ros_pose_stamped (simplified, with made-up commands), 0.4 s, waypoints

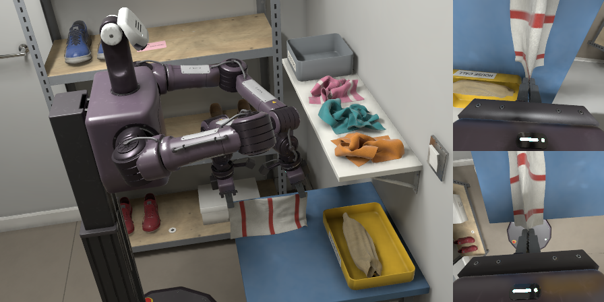R 304 -25 110, 7 1 -100, 1 -100 -1, 3. L 536 -27 110, 25 0 -97, -1 100 -1, 2. Base. Camera 240 -1318 1207, 4 82 -57, 99 -12 -9
right_pose: {position: {x: 0.3042, y: -0.0247, z: 0.1097}, orientation: {x: -0.999, y: -0.003, z: -0.037, w: 0.003}}
right_gripper: {position: 0.0027}
left_pose: {position: {x: 0.5356, y: -0.0270, z: 0.1102}, orientation: {x: -0.004, y: 0.992, z: -0.002, w: 0.125}}
left_gripper: {position: 0.0022}
base: {forward: 0.0000, left: 0.0000, turn_left: 0.000}

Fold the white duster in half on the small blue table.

right_pose: {position: {x: 0.2990, y: 0.0162, z: 0.1397}, orientation: {x: -0.999, y: 0.001, z: -0.035, w: 0.001}}
right_gripper: {position: 0.0061}
left_pose: {position: {x: 0.5303, y: 0.0139, z: 0.1402}, orientation: {x: 0.000, y: 0.993, z: 0.000, w: 0.119}}
left_gripper: {position: 0.0000}
base: {forward: 0.0000, left: -0.0006, turn_left: 0.000}
